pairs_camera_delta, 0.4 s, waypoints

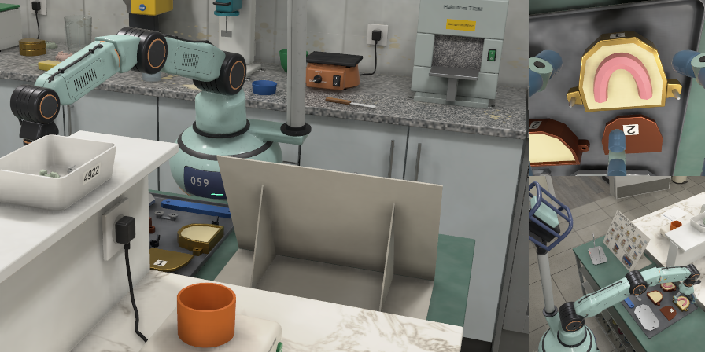R -470 90 1654, -3 94 34, -60 -28 75, 101, tips 0 -58 147, 51 29 146, -51 29 146. Base. Camera 741, 3 -94 -35

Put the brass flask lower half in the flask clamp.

position x=-4 y=+35 z=+16 rotation rx=+0.4 ry=-0.2 rz=+0.5 grip=+1 thumb thumb_x=+0 thumb_y=+0 thumb_z=+0 index index_x=+0 index_y=+0 index_z=+0 middle middle_x=+0 middle_y=+0 middle_z=+0 | base forward=+0 left=+0 turn_left=+0.0
